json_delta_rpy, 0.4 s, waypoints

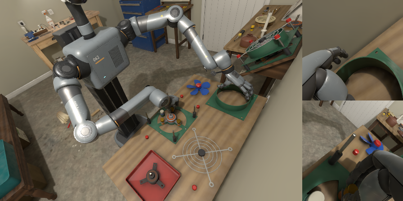R 444 67 50, 1 -1 -100, 2 100 -1, 16, tips 17 30 123, 25 61 124, 6 63 124, -14 42 56. L 719 313 75, 0 0 -100, -99 14 0, 96, tips 17 37 106, 32 -130 107, 6 -131 107, -20 -131 104. Base. Camera 772 -377 731, -51 47 -72, 80 57 -20

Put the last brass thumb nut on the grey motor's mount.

{"right": {"position": {"x": 0.4, "y": 3.0, "z": -3.2}, "rotation": {"roll": 0.9, "pitch": 0.2, "yaw": -49.8}, "grip": 0.01, "thumb": {"thumb_x": 2.9, "thumb_y": 27.4, "thumb_z": -11.0}, "index": {"index_x": -1.0, "index_y": -14.7, "index_z": -5.0}, "middle": {"middle_x": 0.0, "middle_y": -14.1, "middle_z": -6.0}, "ring": {"ring_x": 0.1, "ring_y": -0.4, "ring_z": 0.3}}, "left": {"position": {"x": 0.9, "y": 0.1, "z": -0.6}, "thumb": {"thumb_x": -0.3, "thumb_y": 0.1, "thumb_z": 0.2}, "index": {"index_x": 0.1, "index_y": -0.1, "index_z": 0.1}, "middle": {"middle_x": 0.0, "middle_y": 0.3, "middle_z": 0.5}, "ring": {"ring_x": -0.4, "ring_y": 0.0, "ring_z": -0.1}}}
